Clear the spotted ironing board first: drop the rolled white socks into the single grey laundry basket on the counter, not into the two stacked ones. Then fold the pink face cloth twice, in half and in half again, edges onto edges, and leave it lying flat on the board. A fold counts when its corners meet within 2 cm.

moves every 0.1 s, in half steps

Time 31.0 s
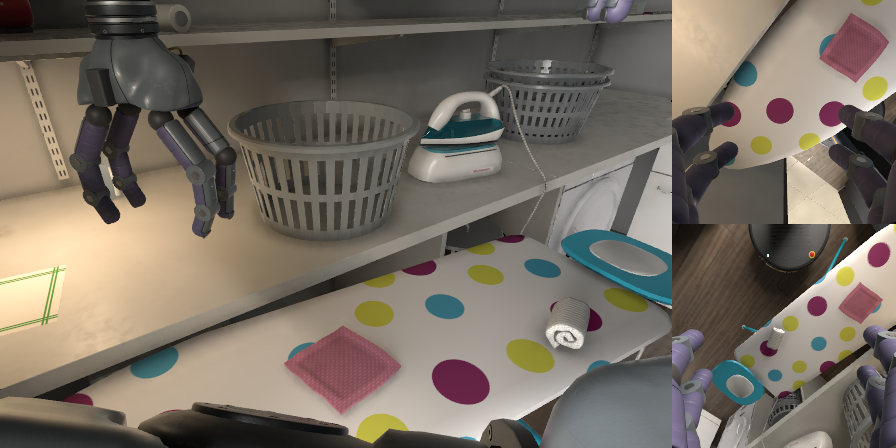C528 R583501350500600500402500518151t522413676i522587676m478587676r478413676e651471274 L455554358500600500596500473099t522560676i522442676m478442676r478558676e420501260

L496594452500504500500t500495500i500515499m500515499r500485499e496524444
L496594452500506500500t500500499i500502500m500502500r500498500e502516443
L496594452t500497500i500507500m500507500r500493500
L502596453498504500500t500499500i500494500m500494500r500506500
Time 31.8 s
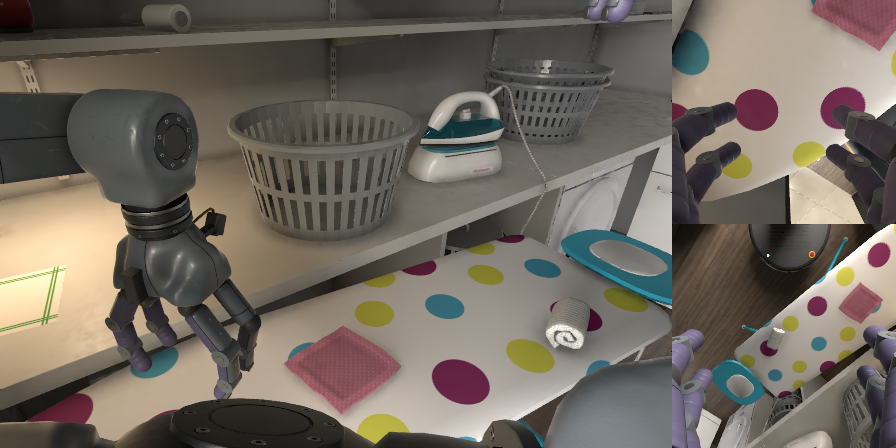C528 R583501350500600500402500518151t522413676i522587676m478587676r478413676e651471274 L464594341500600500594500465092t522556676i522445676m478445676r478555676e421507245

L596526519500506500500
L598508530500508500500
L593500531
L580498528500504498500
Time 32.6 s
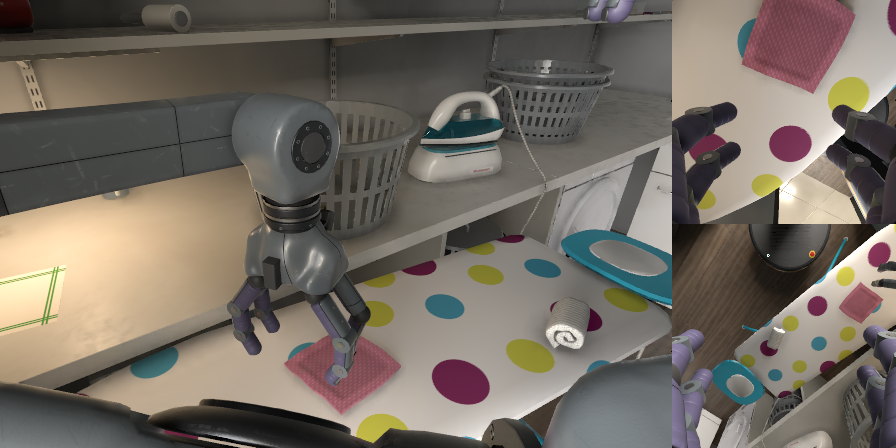C528 R583501350500600500402500518151t522413676i522587676m478587676r478413676e651471274 L493595350500600499591500459092t522556676i522445676m478445676r478555676e411525282

L528498510
L528500510500502500500
L526500510
L528500510502502500500
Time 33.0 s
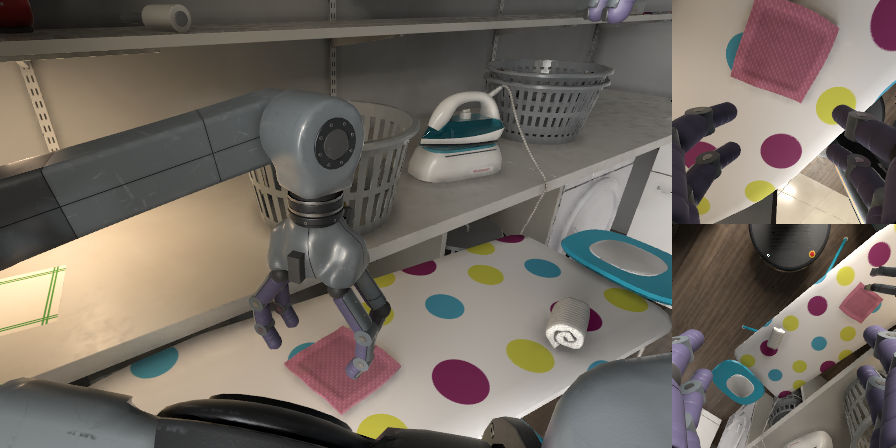C528 R584501350500600500402500518151t522413676i522587676m478587676r478413676e651471274 L498595352500600499591500459092t522556676i522445676m478445676r478555676e411544294

L530498511e527612561
L532498511500502500500e531580556
L535498510e530556550
L533500509500502500500e529540543
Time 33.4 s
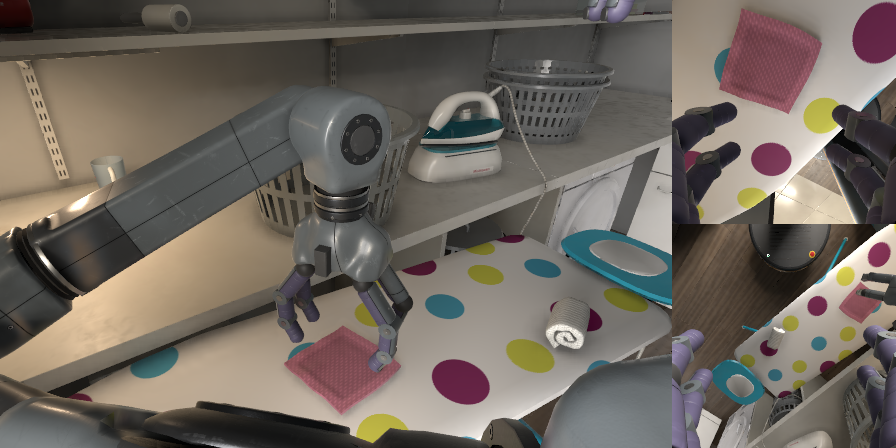C528 R583501350500600500402500518151t522413676i522587676m478587676r478413676e651471274 L506595355500600500590499457092t522556676i522445676m478445676r478555676e417563306

L533500509e528528541
L546498514500504500500e539526556
L567496523500506500500e561538577
L582498528e572534584
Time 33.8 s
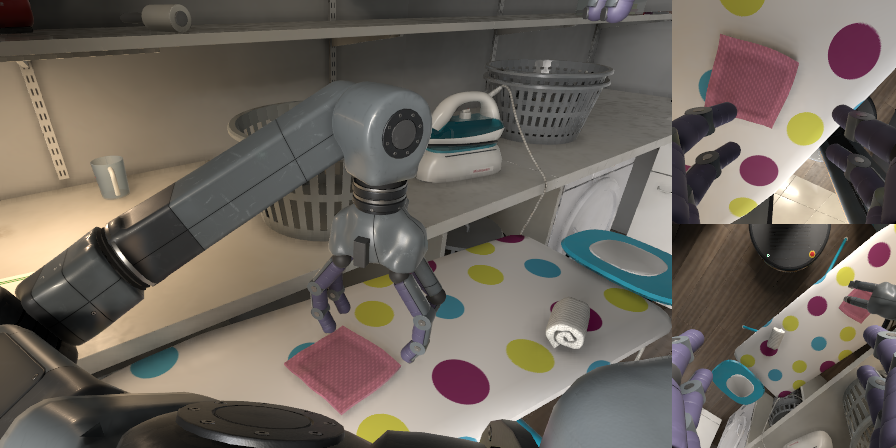C528 R583501350500600500402500518151t522413676i522587676m478587676r478413676e651471274 L518594359500600499589499455092t522556676i522445676m478445676r478555676e427570319

L593498533502504500500e577514585
L599496534502506500500e578494583
L601496533500508500500e573476576
L603496533500506498500e571458569
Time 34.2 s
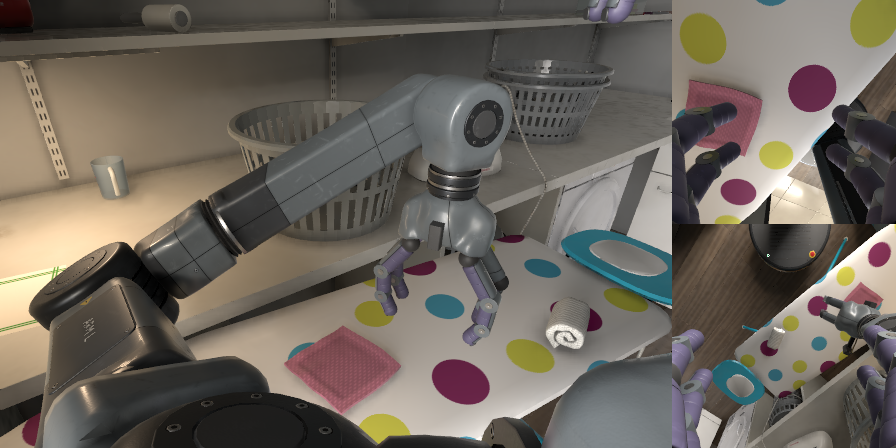C528 R583501350500600500402500518151t522413676i522587676m478587676r478413676e651471274 L540594366499600499587501451092t522556676i522445676m478445676r478555676e445570337

L603496535502506498500e570444563
L603496535500506498500e568442554
L603496535501506496500e570434546
L601496535501506496500e573438539
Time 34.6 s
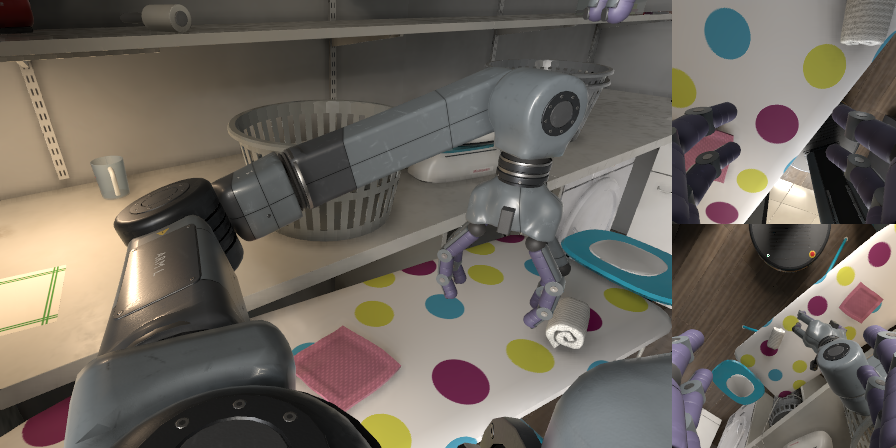C528 R584501350500600500402500518151t522413676i522587676m478587676r478413676e651471274 L560593373499600499585501447092t522556676i522445676m478445676r478555676e462557351

L600496537501506496500e585460533
L602498537501506496500e590478528
L603502535501506496500e598492522
L600506537501506496500e593494515
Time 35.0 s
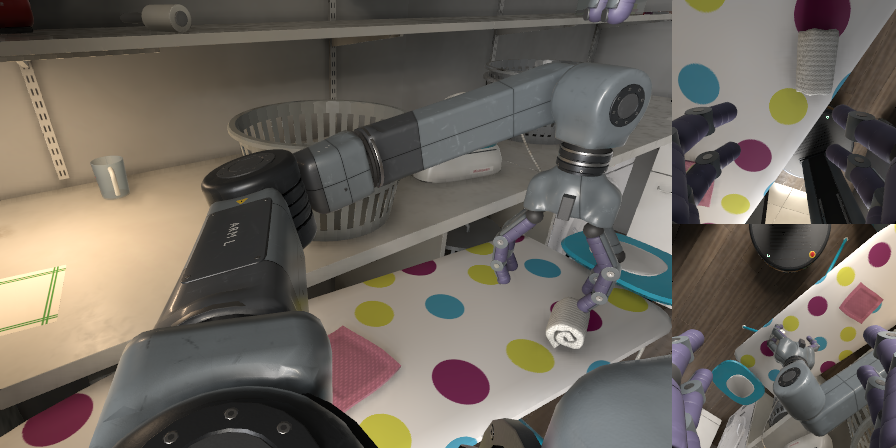C528 R584501350500600500402500518151t522413676i522587676m478587676r478413676e651471274 L582593381499600499582501443092t522556676i522445676m478445676r478555676e483550357

L593520533503504497500e587500507
Re500504500 L578540526e573512502
L553544518501502496500
L528544512
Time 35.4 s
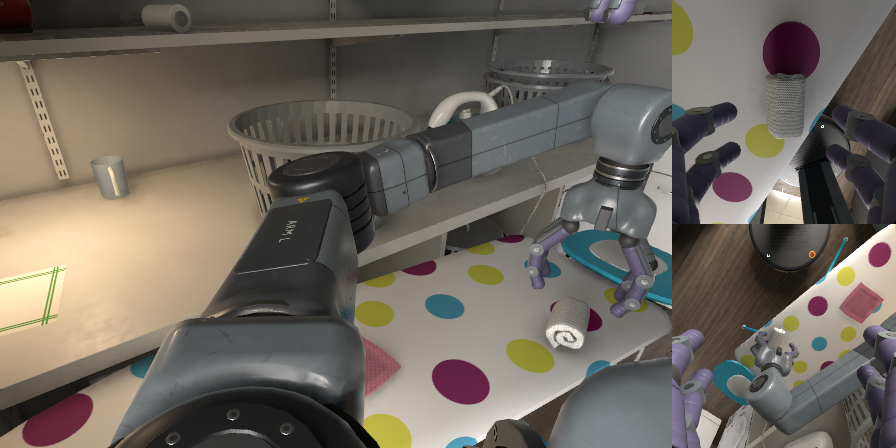C528 R584501350500600500402500518151t522413676i522587676m478587676r478413676e651471274 L600601387499600500581501441092t522556676i522445676m478445676r478555676e499551358

L511522507
L502508500
hold
hold
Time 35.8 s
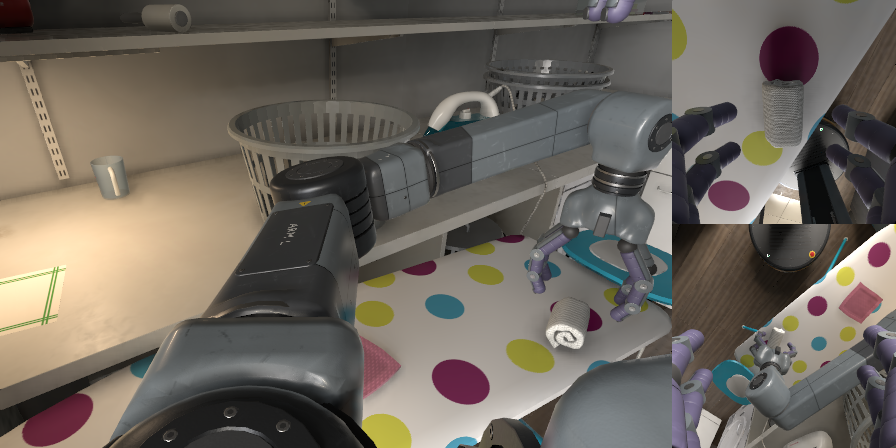C528 R583501350500600500402500518151t522413676i522587676m478587676r478413676e651471274 L601603388500600500581500441092t522556676i522445676m478445676r478555676e500552358

L500522500
L500542500
L500550500500498500500
L502550502
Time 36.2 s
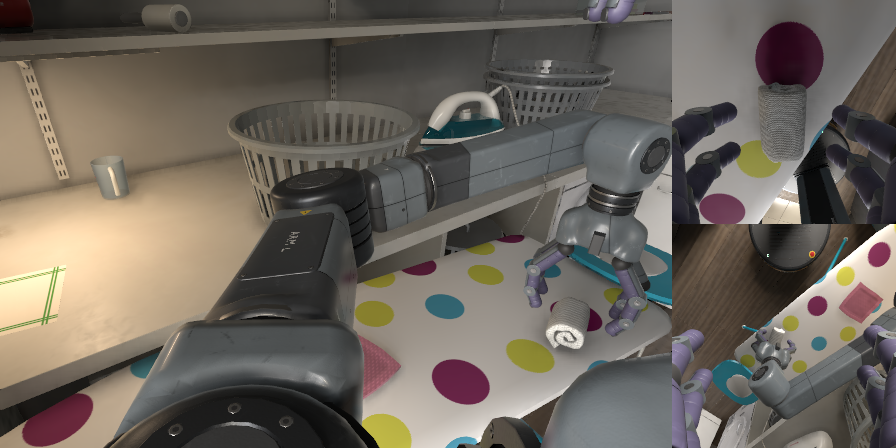C528 R583501350500600500402500518151t522413676i522587676m478587676r478413676e651471274 L601610388500600500581500442092t522556676i522445676m478445676r478555676e500555358

L502548500
L502540500
L500524500
hold
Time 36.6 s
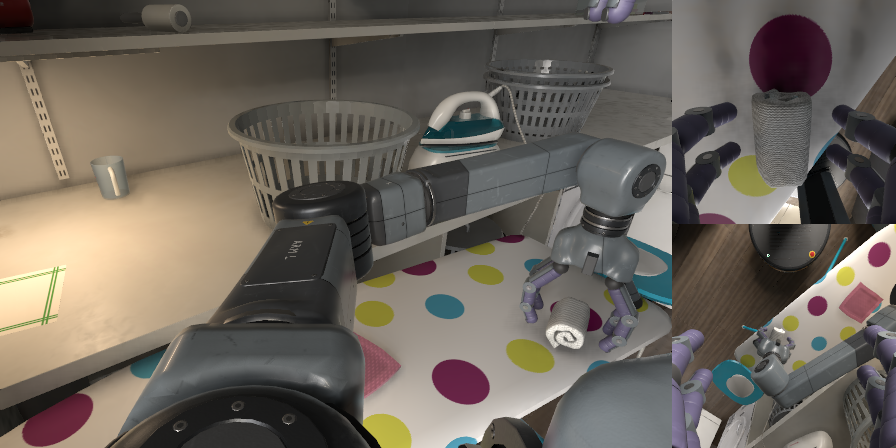C528 R584501350500600500402500518151t522413676i522587676m478587676r478413676e651471274 L601619388500600500581500442092t522556676i522445676m478445676r478555676e500559357

hold
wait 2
Lt500495500i500505500m500505500r500495500
hold
Lt500495500i500505500m500505500r500495500
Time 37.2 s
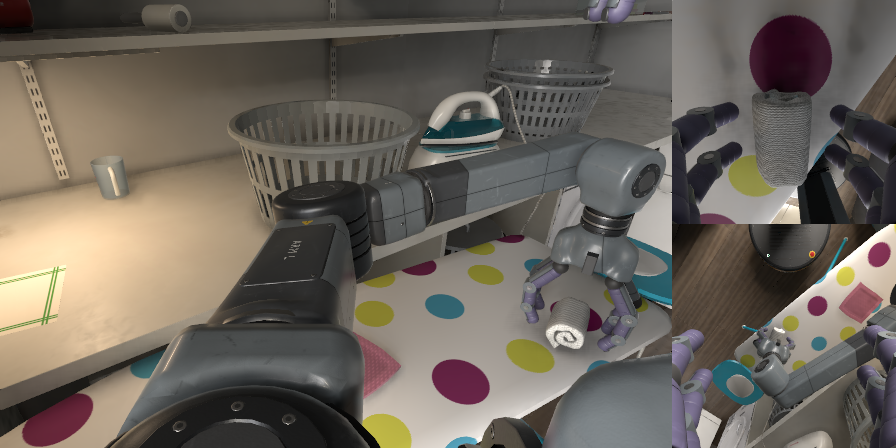C528 R584501350500600500402500518151t522413676i522587676m478587676r478413676e651471274 L601618388500600500581500442085t522552676i522448676m478448676r478552676e500559357

Lt500495500i500505500m500505500r500495500
Lt500495500i500505500m500505500r500495500
Lt500495500i500505500m500505500r500495500
Lt500495500i500505500m500505500r500495500
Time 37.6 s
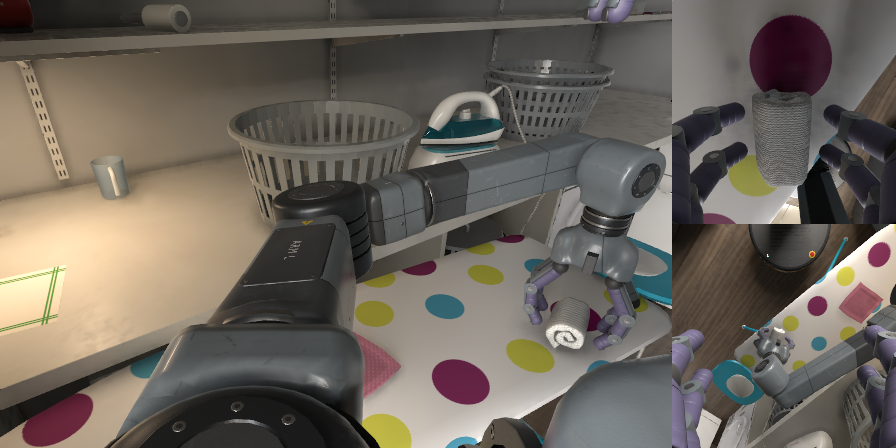C528 R583501350500600500402500518151t522413676i522587676m478587676r478413676e651471274 L601618388500600500581500442076t522547676i522452676m478452676r478548676e500559357

Lt500495500i500505500m500505500r500495500
Lt500495500i500505500m500505500r500495500
Lt500495500i500505500m500505500r500495500
Lt500499500i500501500m500501500r500499500
Lt500495499i500507499m500507499r500493499
Lt500491498i500513498m500513498r500487498
Lt500489497i500517497m500516497r500484497
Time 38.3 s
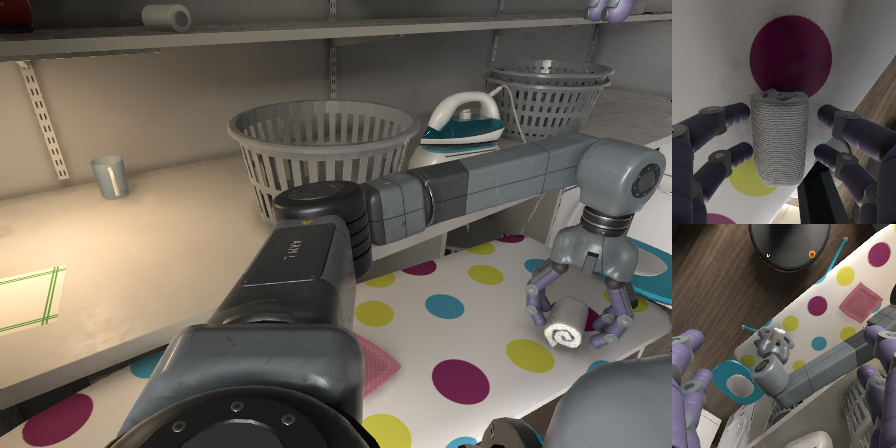C528 R584501350500600500402500518151t522413676i522587676m478587676r478413676e651471274 L601618388500600500581500442064t522541676i522458676m478459676r478541676e500559357

Lt500490498
hold
Li500512498
hold
hold
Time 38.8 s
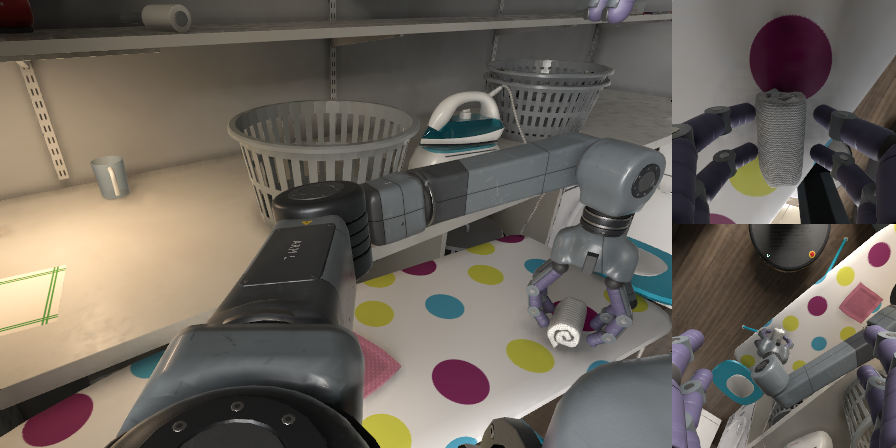C528 R584501350500600500402500518151t522413676i522587676m478587676r478413676e651471274 L601618388500600500581500442054t522537675i522463675m478464675r478537675e500559357

L500472500m500509498
L500442500500498500500
L493420505
L481414512502496500500m500507499
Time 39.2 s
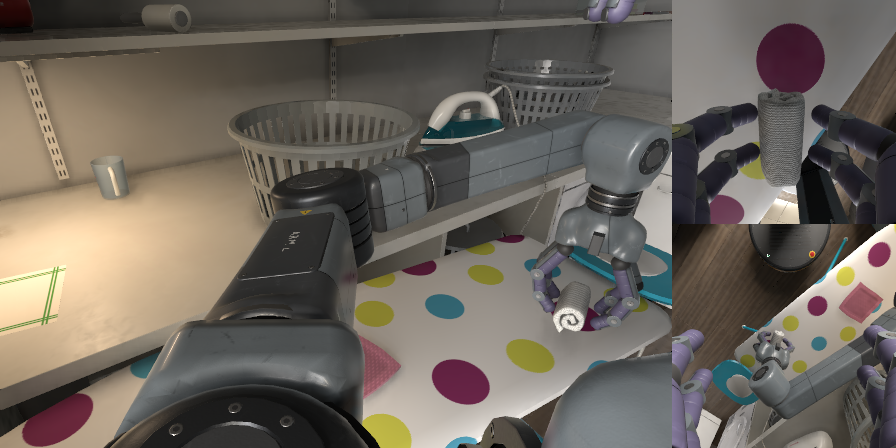C528 R584501350500600500402500518151t522413676i522587676m478587676r478413676e651471274 L601608388500600500582500443051t522535675i522465675m478466674r478535675e500554358

L463412527504492499500
L449418538506488499500
L439426546506486499500
L436430549506486499500
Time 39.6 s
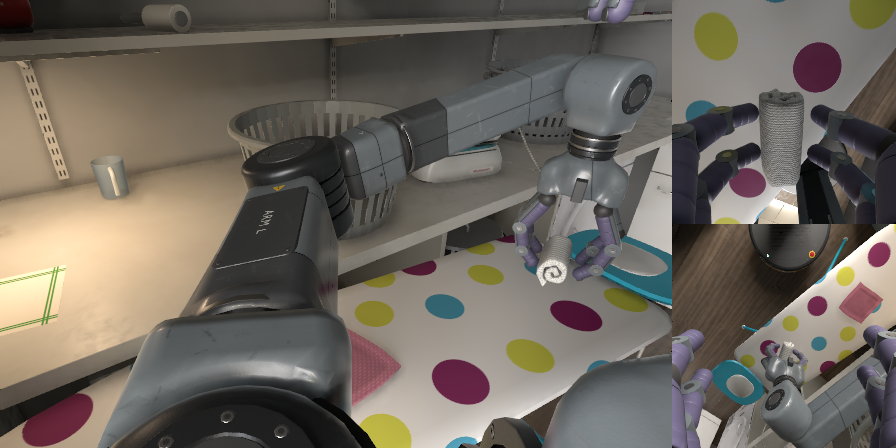C528 R584501350500600500402500518151t522413676i522587676m478587676r478413676e651471274 L592591395501600504586501448049t522534675i522466675m478467674r478535674e492546358

L433432551506486499500
L435432551509486498500r500493499
L434432549509486498500
L434432549508486500500
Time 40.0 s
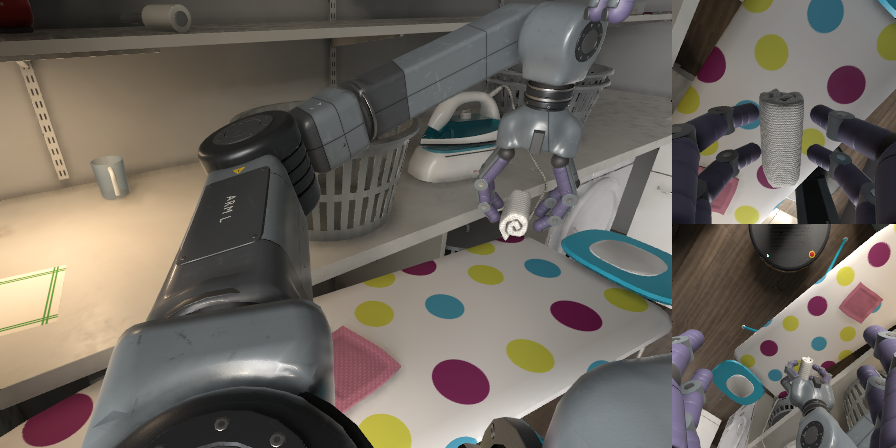C528 R584501350500600500402500518151t522413676i522587676m478587676r478413676e651471274 L576575408502599511591502459048t522534675i522466675m478467674r478534675e483539357

L435430551508486500500
L435430551508486500500
L434432549508486500500
L434432549508486500500
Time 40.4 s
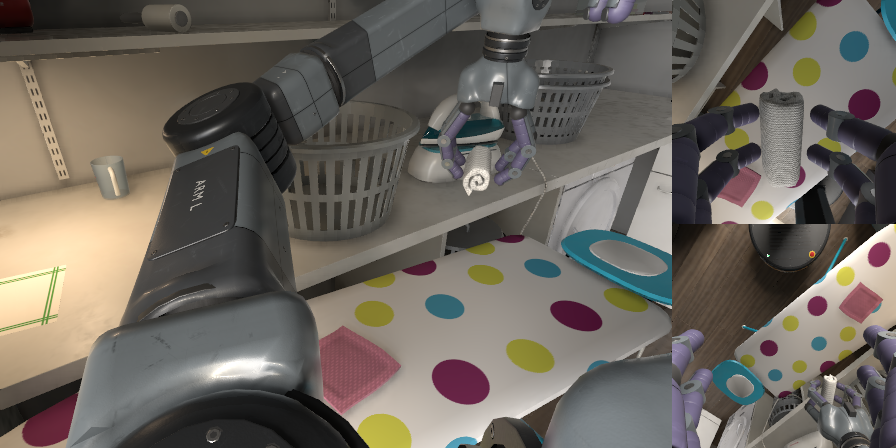C528 R584501350500600500402500518151t522413676i522587676m478587676r478413676e651471274 L563561418502599516595504468048t522534675i522467675m478467674r478534675e477532355

L434432549509486498500
L436432549509486498500
L433434551508486500500
L431438552508484500500
